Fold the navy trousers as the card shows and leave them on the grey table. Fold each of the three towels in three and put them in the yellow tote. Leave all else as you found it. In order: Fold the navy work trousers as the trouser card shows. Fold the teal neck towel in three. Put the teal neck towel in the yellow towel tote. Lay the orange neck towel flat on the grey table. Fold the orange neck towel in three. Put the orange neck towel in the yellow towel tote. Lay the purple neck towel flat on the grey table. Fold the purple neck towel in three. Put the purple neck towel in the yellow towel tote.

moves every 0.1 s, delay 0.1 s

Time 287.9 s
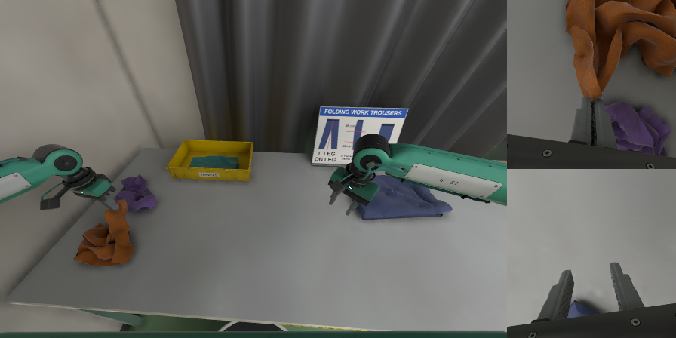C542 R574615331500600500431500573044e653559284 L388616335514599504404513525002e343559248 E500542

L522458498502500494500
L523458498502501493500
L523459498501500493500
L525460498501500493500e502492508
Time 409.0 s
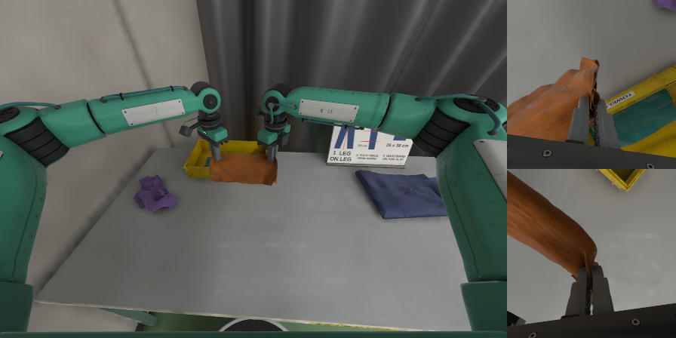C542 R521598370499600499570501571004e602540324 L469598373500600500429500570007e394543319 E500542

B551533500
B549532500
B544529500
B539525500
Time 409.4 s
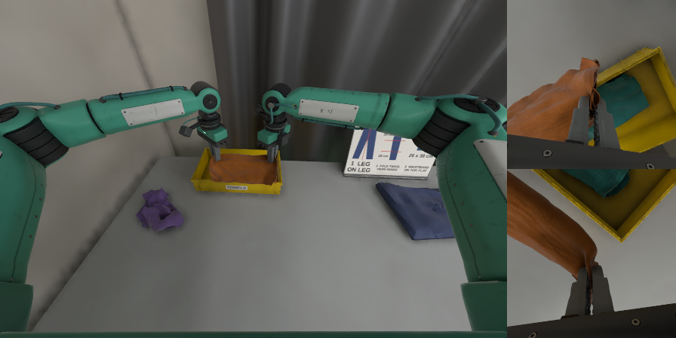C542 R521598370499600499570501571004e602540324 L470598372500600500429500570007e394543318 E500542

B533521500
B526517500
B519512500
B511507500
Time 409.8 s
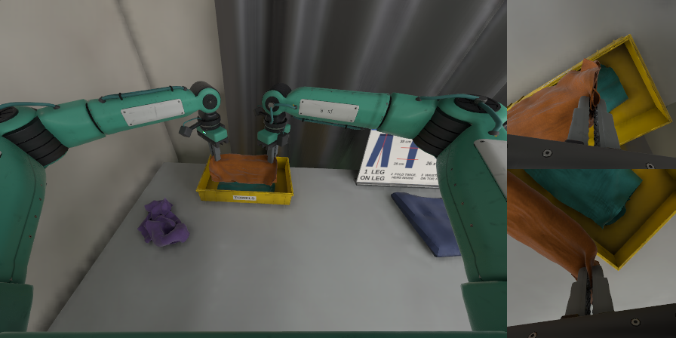C542 R521598370499600499570501571004e603540323 L470598372500600500429500570007e394543318 E500542

hold
hold
hold
hold
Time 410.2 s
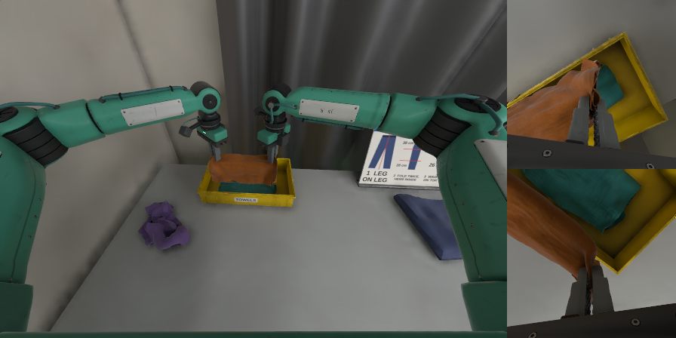C542 R521598370499600500570501571004e602540325 L469598372500600500429500570007e393543319 E500542

hold
hold
hold
hold
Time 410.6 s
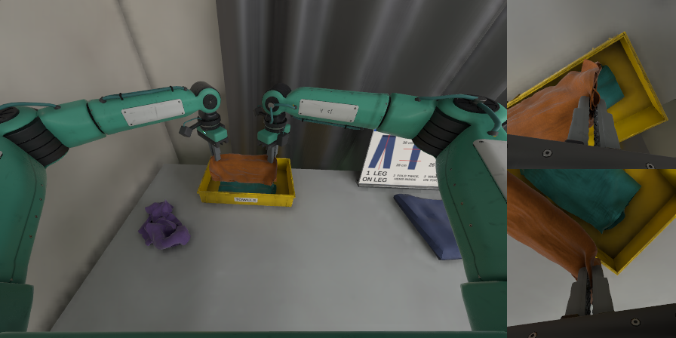C542 R521598370499600499570501571004e602540324 L470598372500600500429500570007e394543318 E500542

hold
L500499499
hold
hold
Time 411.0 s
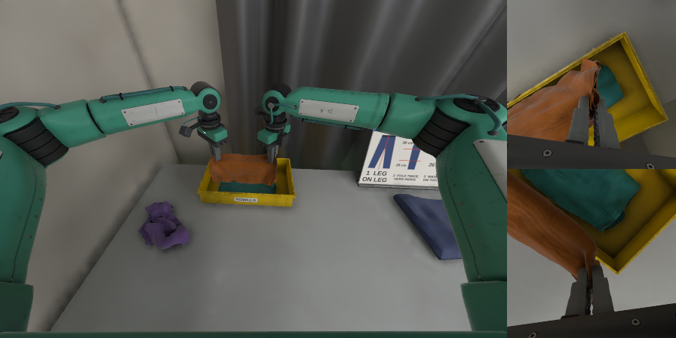C542 R521598370499600499570501571004e602540324 L470598372500600500429500570007e394543319 E500542

R500499499
hold
hold
hold
R501500500 L500500501
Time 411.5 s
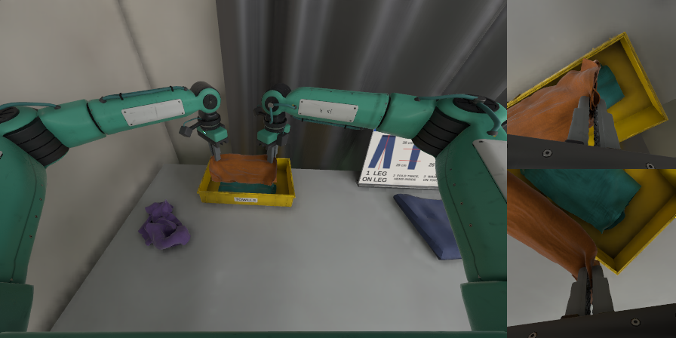C542 R521598370499600499570501571004e602540324 L470598372500600500429500570007e394543319 E500542

R501501502 L500501503
R501503505 L500502505
R500504507 L500503506
R500505509500501500500 L501505509500501500500
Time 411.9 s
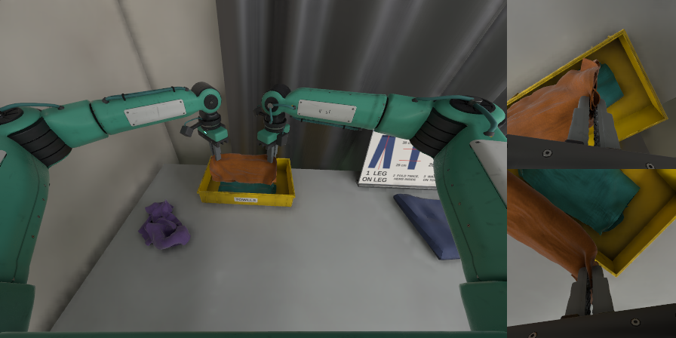C542 R521600373499600499570501571004e601541325 L470599375500600500429500570007e395544319 E500542

R500507510 L501507511
R500510512 L500510513
R500511513501501500500 L500511514501501500500
R500512514 L501512514
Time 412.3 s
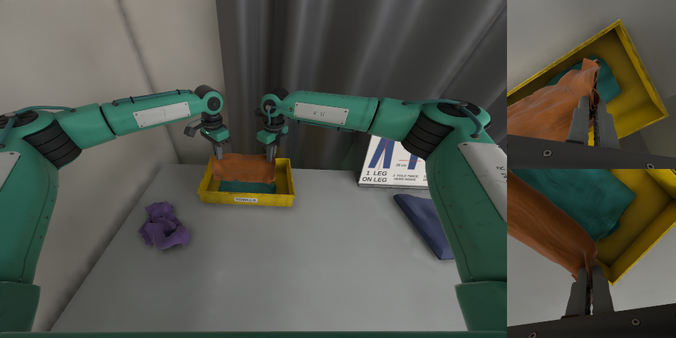C542 R521604379499600500572501570004e598544326 L470604382500600500430500572007e398547321 E500542

R500513512 L501513512500501500500
R500515509500501499500 L501515510
R500516507 L501516508501501500500
R500516504501501500500 L500516504e505508503
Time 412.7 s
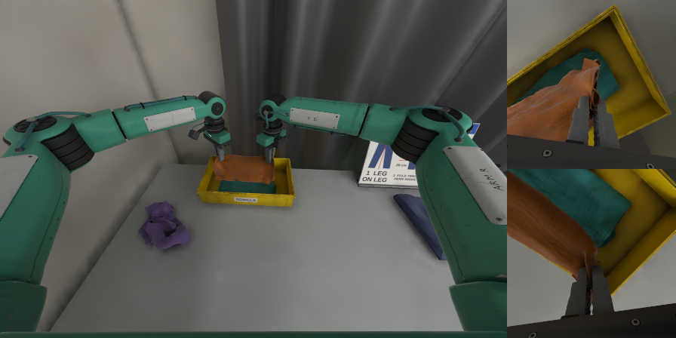C542 R520610383500600499572500569004e595548328 L470610386500600500431500572007e401551323 E500542

R500517501 L500517500500501501500e506506503
R500518499 L501517499
R500520497 L500519498
R500520497 L500520497
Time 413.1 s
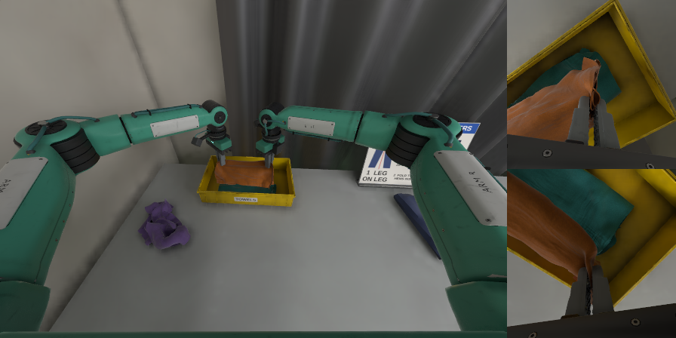C542 R520620383500600500573500569004e594552328 L470619386499600500432500573007e402553324 E500542

R501520497 L500521497
R500519497 L500519497
R500518499 L500517499
R500515505 L500516505
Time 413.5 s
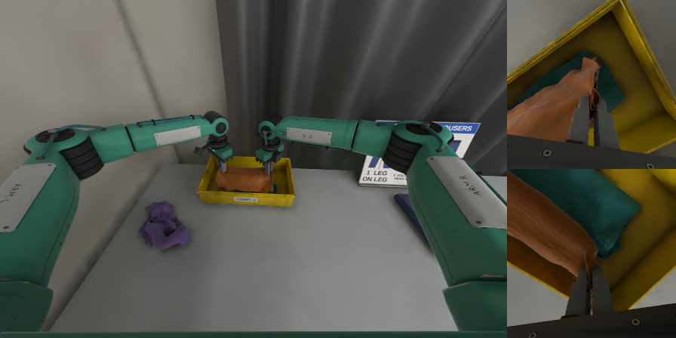C542 R520627383500600500573500569004e594556329 L470627386499600500432500573007e402558324 E500542

R501514511 L500514511
R500513515 L501514514
R500513516 L501513515e515507505
R500513515 L500512515
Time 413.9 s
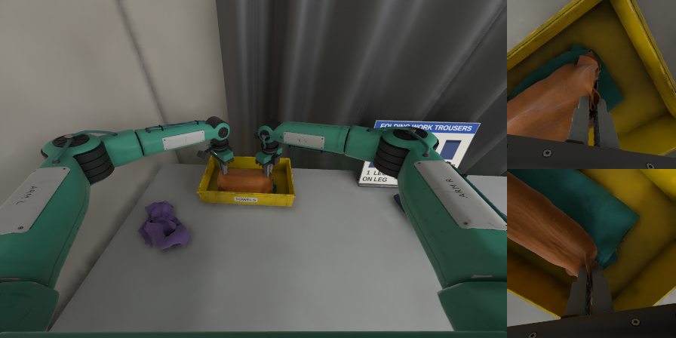C542 R520634389500600500573500569004e590560330 L470634392500600500432500573007e406562325 E500542

R500513513 L500512514
R500513513 L500514513
R500513513 L501513513
R500514512 L500514513
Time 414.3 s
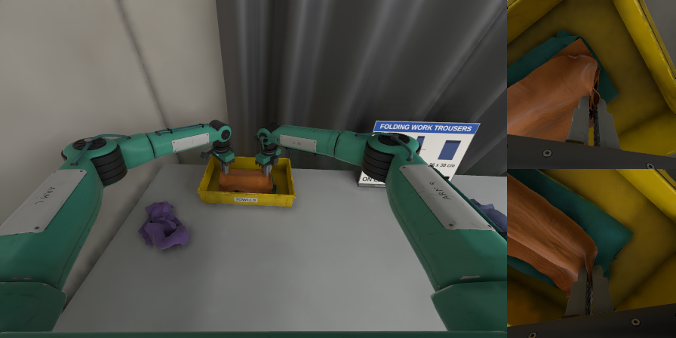C542 R520640395500600500573500569004e584565331 L470640398499600499432500573007e412566327 E500542

R500514512 L500514512
R500513510 L500513510
R500512509 L501513509
R500511508 L500511508501500500500
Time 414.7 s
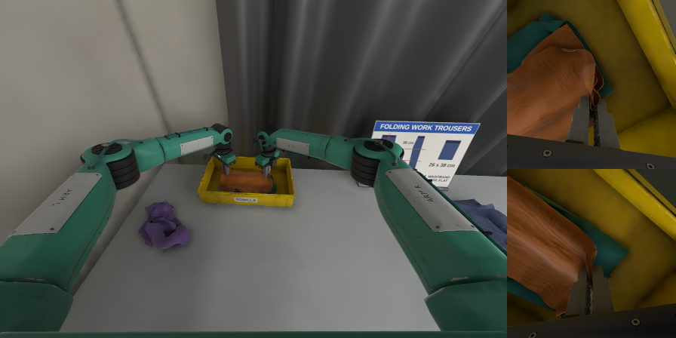C542 R520647401500600500573500569004e579569331 L470647404499600499432500573007e418571328 E500542

R500510506 L500509506
R500507505 L500507505
R500505503 L500505503
R501503502 L500503502
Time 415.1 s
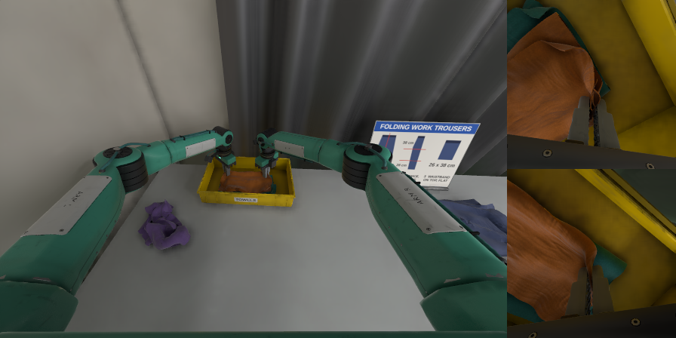C542 R520650403500600500573500569004e575572331 L470650406500600500432500573007e421573329 E500542

R501502501 L500502501
L500501500
hold
R500499498
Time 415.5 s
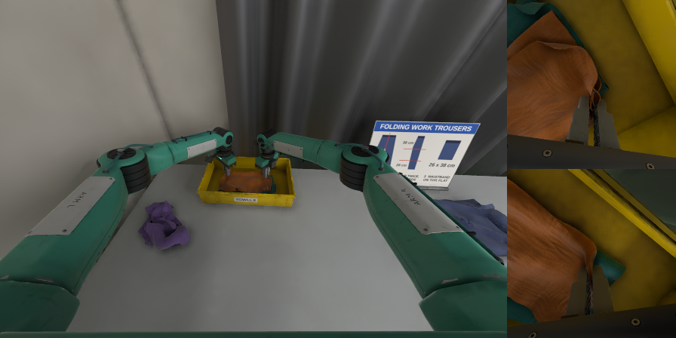C542 R520651404500600500573500569004e574573331 L470651407500600500432500573007e422574329 E500542

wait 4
L500498498
hold
hold
hold
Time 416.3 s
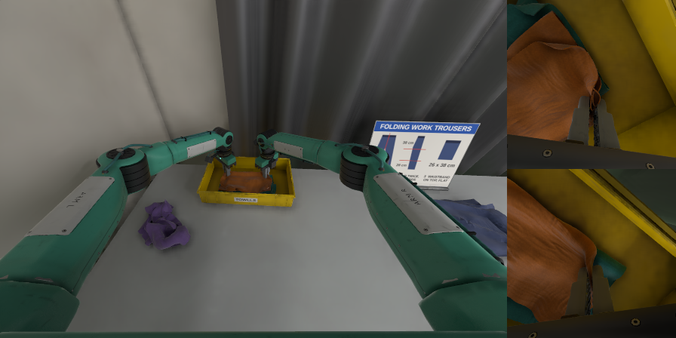C542 R520651404500600500573500569004e574573331 L470651406500600500432500573007e422574329 E500542

R503499501500500500513 L498499501500500500510
R505499503500500500530 L496499503500500500527
R506499504 L495499504
R506499504 L495499505
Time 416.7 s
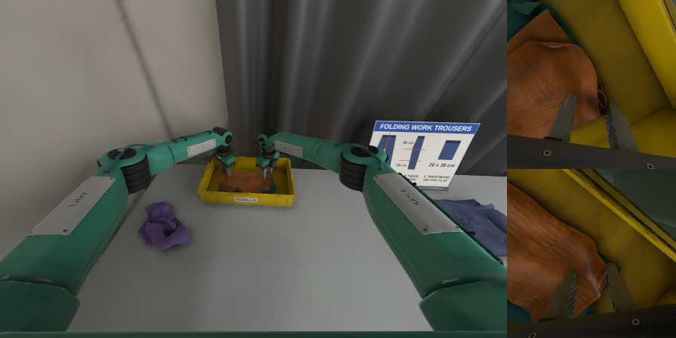C542 R522651405500600500573500569034e574573331 L468651408500600500432500573034e423574329 E500542

R506498505 L494499505
R506497504 L494497505
R505490502 L496489502
R503480500 L499480500e502489501
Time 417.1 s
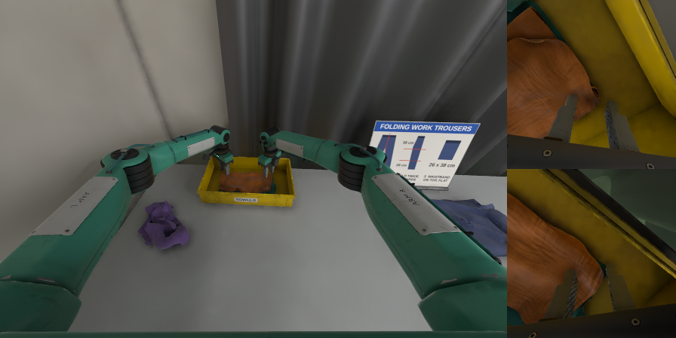C542 R524649407500600500573500569034e574573331 L466649410500600500432500573034e424574329 E500542

R501470499 L500470499e500484502
R500464498 L500464498e499482502
R500463496 L500463496
R501463494 L500462494
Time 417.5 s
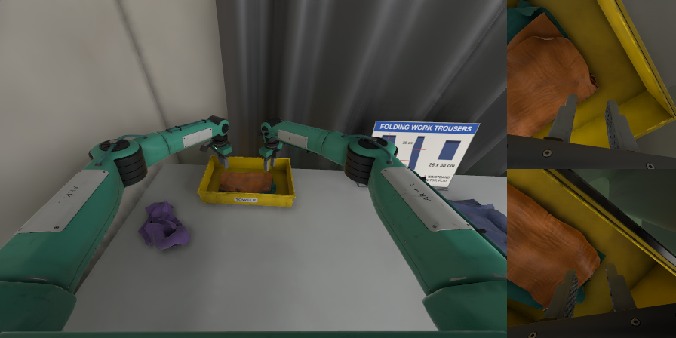C542 R524636407500600500573500569034e577565332 L466636410500600500432500573034e421566329 E500542

R501464490 L500463490
R501464487 L499465487
R500470487 L500470487
R500478489 L500477488
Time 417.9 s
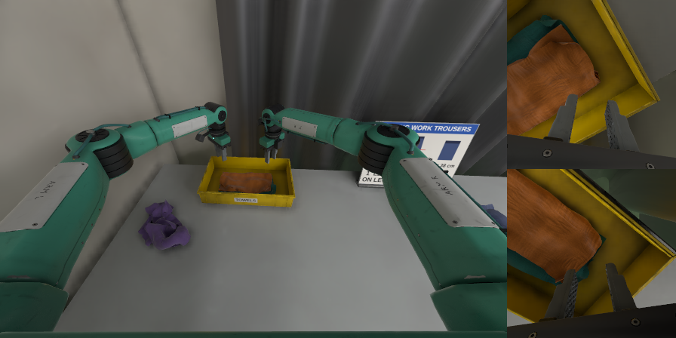C542 R524622403500600500573500569034e583557331 L466622406500600500432499573034e414559328 E500542

R500488493e500497500 L501488493e499492500
R501496497e498499500 L500496497
Re495499501
hold
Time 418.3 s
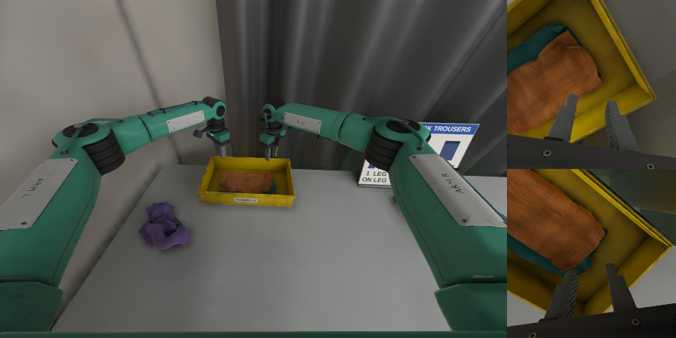C542 R524619401500600500573500569034e585554331 L466619404500600500432500573034e413556328 E500542

hold
hold
hold
hold
R500499498
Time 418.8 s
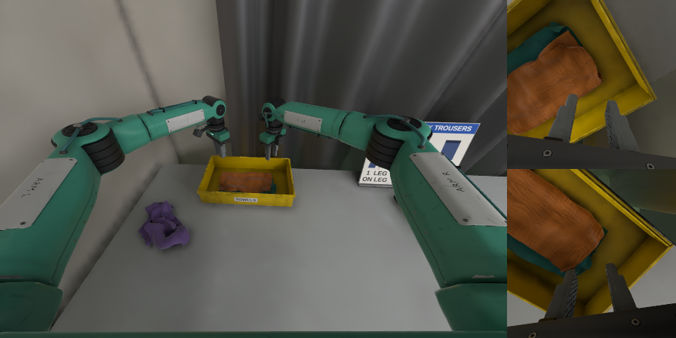C542 R524619401500600500573500569034e585554331 L466618404500600500432500573034e413556328 E500542

R500499498
hold
hold
L500499499 B498498500
B492491500
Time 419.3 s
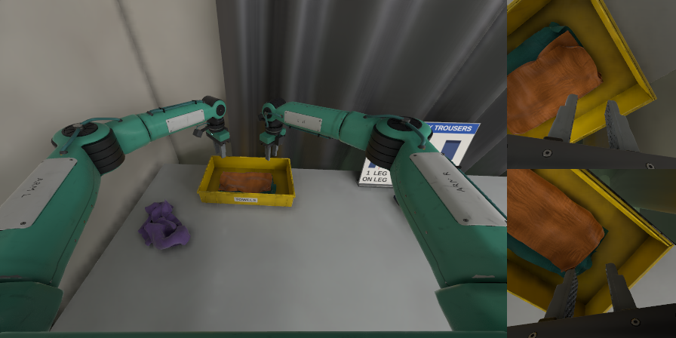C542 R524619401500600500573500569034e585554330 L466618404500600500432500573034e413556327 E500542

B484480500
B475470500
B468462499
B464457499
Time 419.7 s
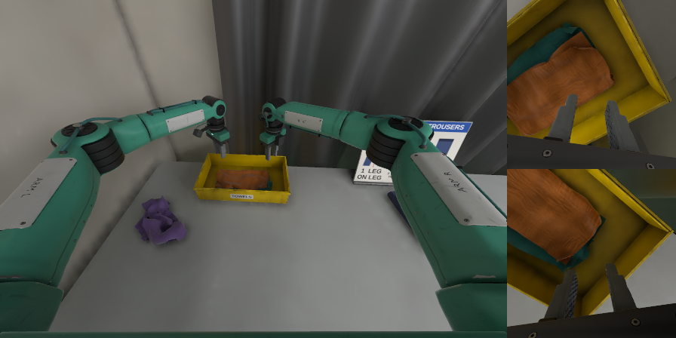C542 R525619401500600500573500569034e589553327 L467619404500600500432500573034e416556325 E500542

B461452499
B460452500
B461453499
B464457499
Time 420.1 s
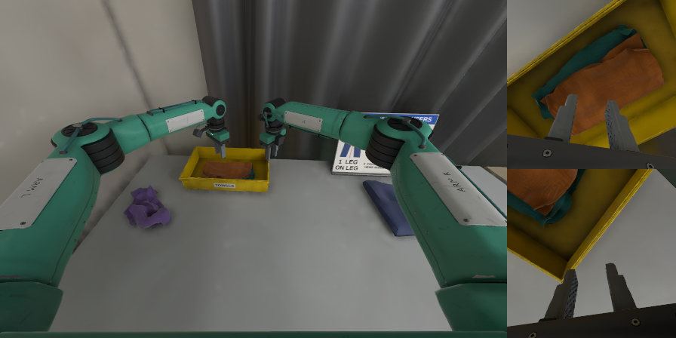C542 R524619401500600500573500569034e587554329 L466618404500600500432500573034e415556326 E500542

B468462499
B475471500
B483480500
B492490500
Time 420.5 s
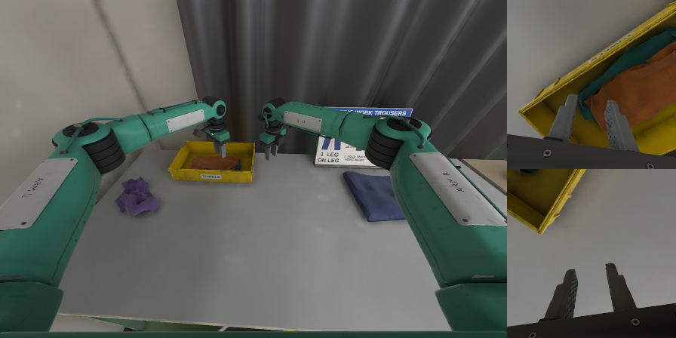C542 R524618402499600500573500569034e584554331 L465618405499600500432499573034e413556328 E500542

hold
hold
hold
hold
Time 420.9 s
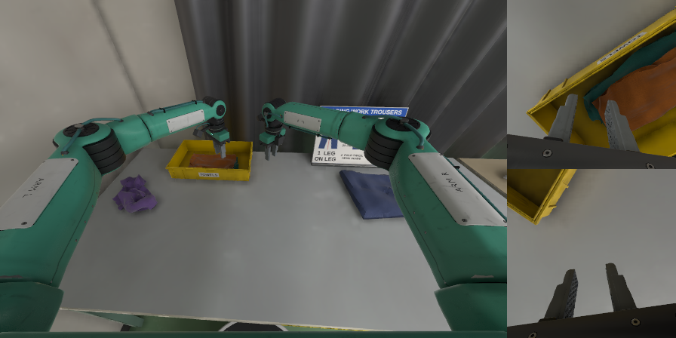C542 R524619401500600500573500569034e585554330 L466619404500600500432500573034e413556327 E500542

hold
hold
hold
hold
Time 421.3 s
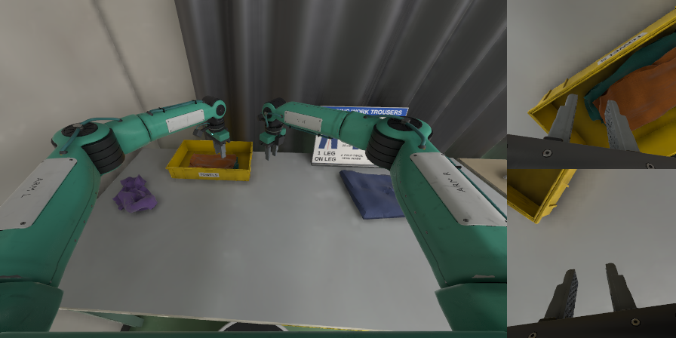C542 R524619401500600500573500569034e585554331 L466618404500600500432500573034e413556328 E500542

hold
L496498497
L490497495
L482496493
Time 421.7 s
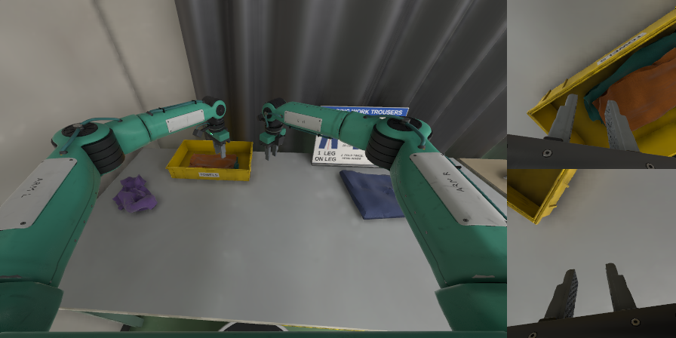C542 R524619401500600500573500569034e585554330 L464618404500600500432500573034e410556327 E500542

L476496491
L468495489
L461495486500499500503e469496486
L456495485
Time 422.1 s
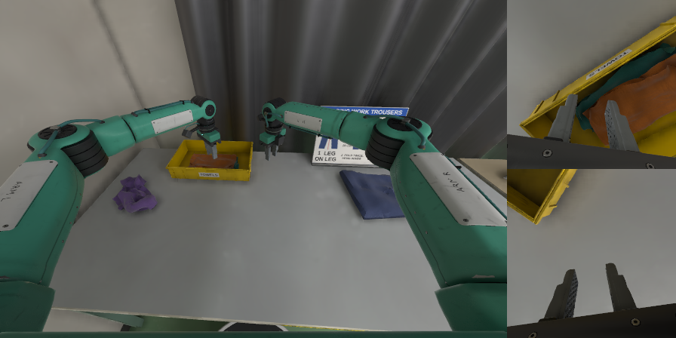C542 R524619401500600500573500569034e585554330 L453617400500600500431500573034e398555322 E500542

L453495484
L453497484
L453498484
L453498484500499500500e471500479
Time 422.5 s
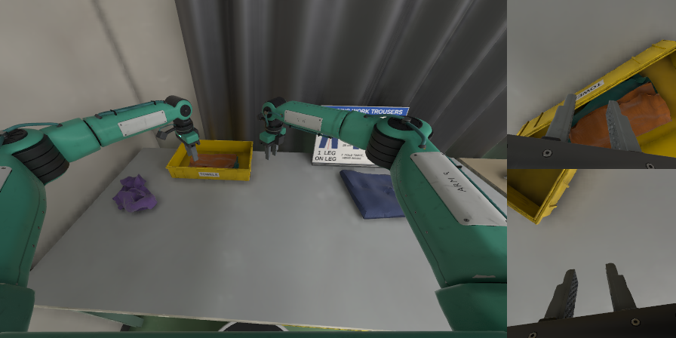C542 R524618401500600500573500569034e585553331 L433615394500600500431500572037e383554313 E500542

L453498484e472498477
L452498484e474500477
L453499484e478502480
L453500484e479502479
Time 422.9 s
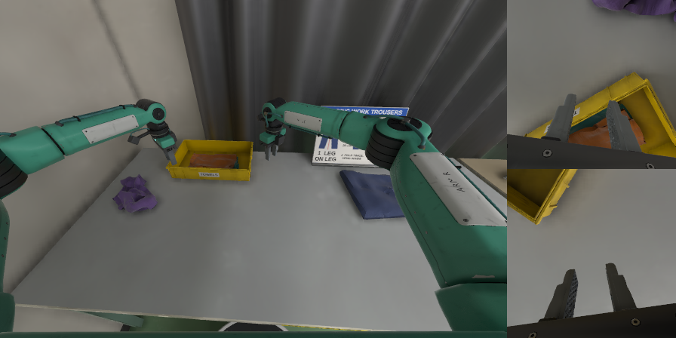C542 R524618401500600500573500569034e585554331 L412615387500600501430500572037e370554302 E500542

L454502484500499500503e481502480
L454502485
L454503485
L454506484
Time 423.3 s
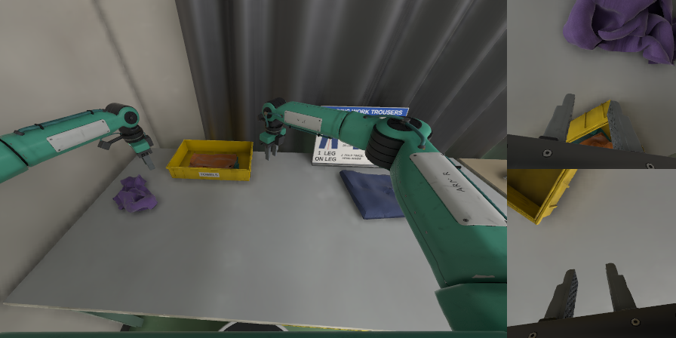C542 R524618401500600500573500569034e585554331 L389617380500600500430500571040e361555291 E500542

L453507484500499501500
L456507486
L460507487e492503487
L467506489e495499492
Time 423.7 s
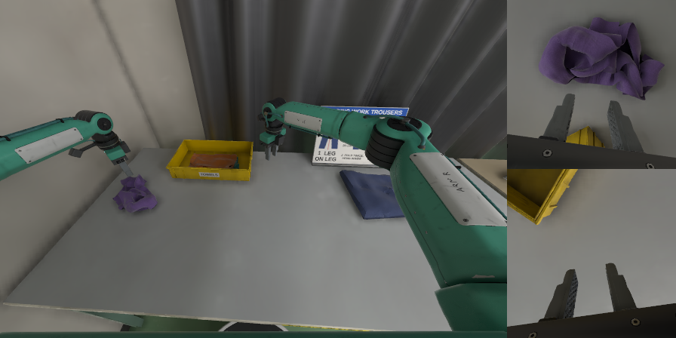C542 R525618401500600500573500569034e585554331 L372620375500600500429500571040e355557282 E500542

L475504491e496502494
L483502493e498503497
L488502495
L495500497
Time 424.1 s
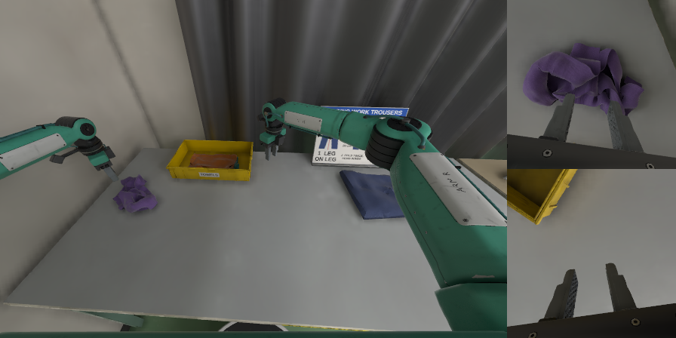C542 R525619401500600500573500569034e585554331 L361623371500600500429500571040e353558278 E500542

hold
hold
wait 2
L502499499
L503498500
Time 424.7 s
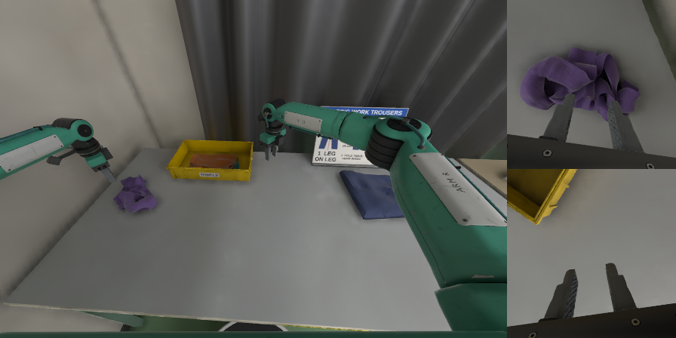C542 R525619401500600500573500569034e585554331 L361623371500600500429499571040e353558278 E500542

hold
hold
hold
L500499498500497500500
L498499496500495500500
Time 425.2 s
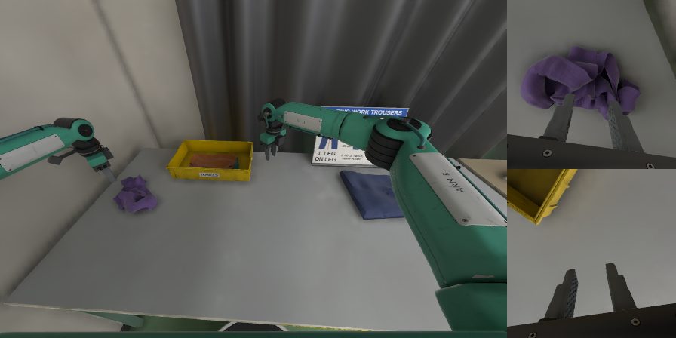C542 R525619401500600500573500569034e585554331 L361623371500600500429499570040e353558278 E500542

L497500495500491500500
L496502493500487500500
L495504492500485500500
L494505492500484500500
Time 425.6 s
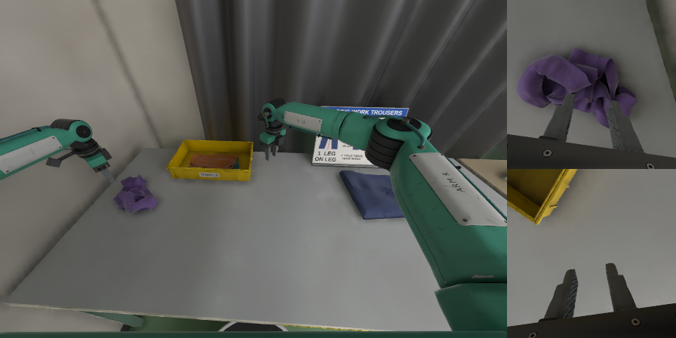C542 R525619401500600500573500569034e585554331 L359624369500600500419500558040e352559276 E500542

L495507492500484500500
L496509492500484500500
L496511492500483500500
L496511492500483500500
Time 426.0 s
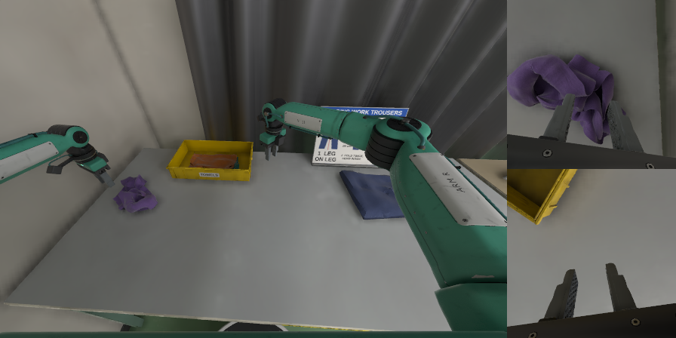C542 R525619402500600500573500569034e585554331 L356628366500600500407500537040e351560274 E500542

L497512492500483500500
Re496503501 L498514492500484500500e500501500
L498516492500485500500
L499516493500486500500
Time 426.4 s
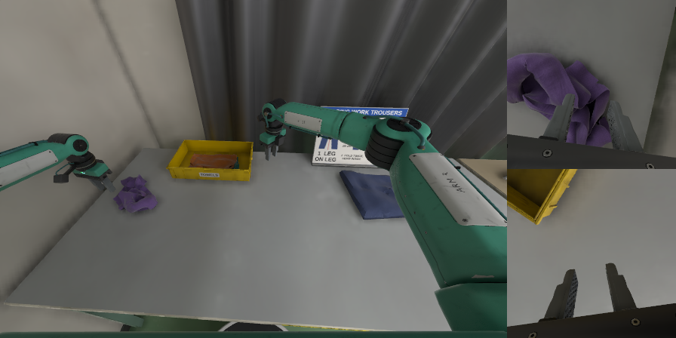C542 R525619402500600500573500569034e585555331 L355635363500600500401500513040e350561272 E500542

L500513494500490500500
L500508496500494500500
L500503498500497500500
hold
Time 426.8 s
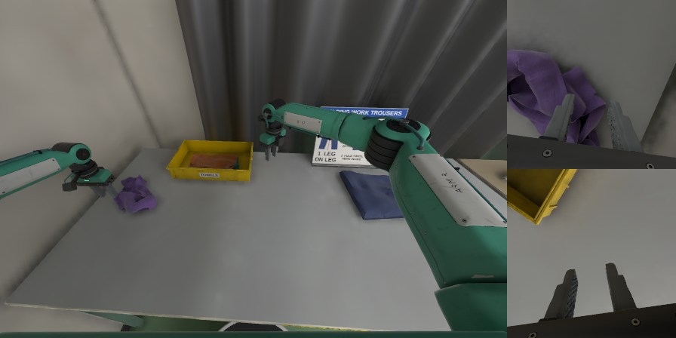C542 R525619402500600500573500569034e585555331 L354641362500600499400500499040e350563271 E500542

hold
hold
L501501499
L501504498
L501508498500500499500
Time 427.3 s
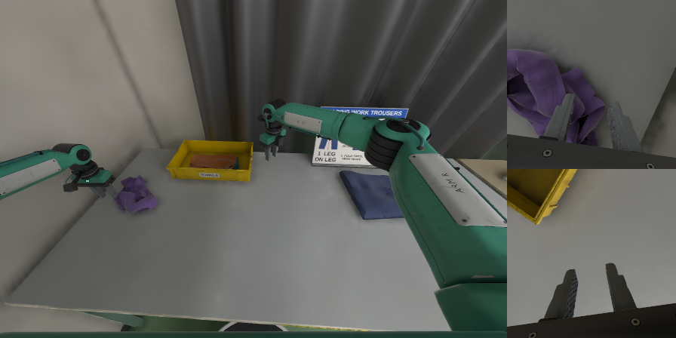C542 R525619402500600500573500569034e585555331 L354641362500600499400500499040e350563271 E500542

L501511498
L501513498501501499500
L501514498501501499500
L501514499
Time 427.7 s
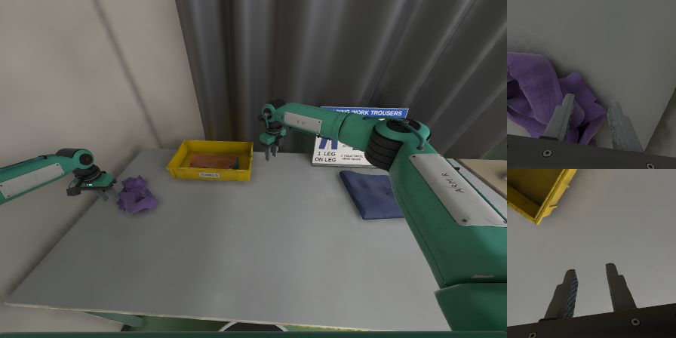C542 R525619402500600500573500569034e585555331 L354647361502600500400502500040e350565272 E500542

L501513499
L502513499
L502512499
L502509500
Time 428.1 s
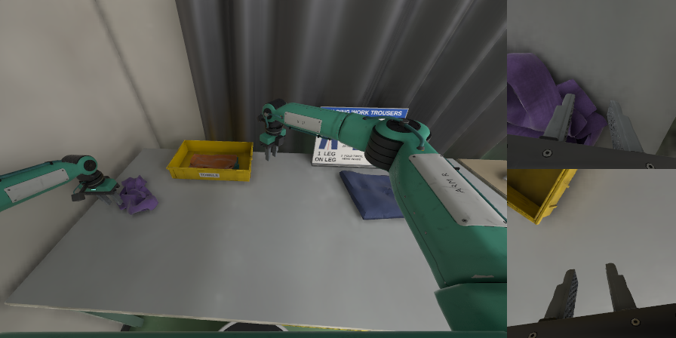C542 R525619402500600500573500569034e585555331 L354654361502600500400502500040e351567273 E500542

L502505499
L501502498
L501502499
hold
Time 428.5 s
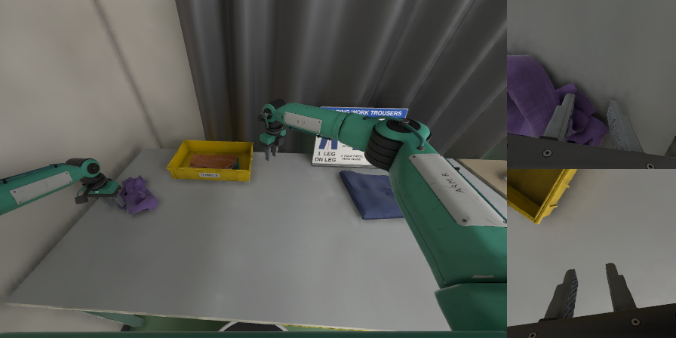C542 R525619402500600500573500569034e585555331 L354656361502600500400502500040e351568274 E500542

hold
hold
hold
L500498498
